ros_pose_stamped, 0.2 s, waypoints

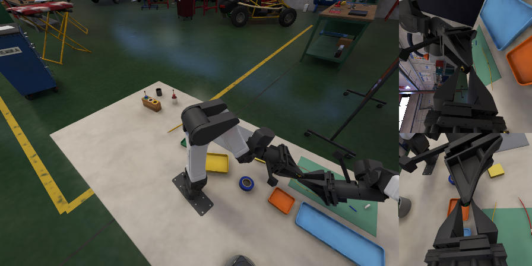R 362 35 120, -31 76 -57, 95 31 -10, 22. L 360 45 121, 50 -83 -23, -17 16 -97, 22. Camera -107 61 647, 46 53 -72, 75 -66 0
right_pose: {position: {x: 0.3616, y: 0.0347, z: 0.1198}, orientation: {x: -0.539, y: -0.705, z: -0.234, w: 0.398}}
right_gripper: {position: 0.0218}
left_pose: {position: {x: 0.3597, y: 0.0446, z: 0.1212}, orientation: {x: -0.232, y: 0.749, z: -0.603, w: 0.148}}
left_gripper: {position: 0.0220}

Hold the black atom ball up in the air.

right_gripper: {position: 0.0118}
left_gripper: {position: 0.0370}
